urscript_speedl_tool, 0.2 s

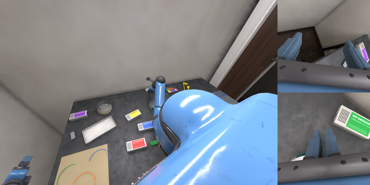R 104 602 704, -30 86 41, 50 -23 84, 14. L -557 564 84, -64 58 50, 26 -45 85, 94. Base. Head -46 41. Camera 694, 0 66 75, 100 0 0

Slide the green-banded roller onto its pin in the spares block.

speedl(in_tool([0.190, -0.188, 0.046, 0.36, -0.26, -0.73]), a=5) # right
rq_move(217) # right
speedl(in_tool([0.000, 0.000, 0.000, 0.00, 0.00, 0.00]), a=5) # left
rq_move(0) # left
set_base([0.000, 0.000, 0.00])
set_head([0.00, 0.00])
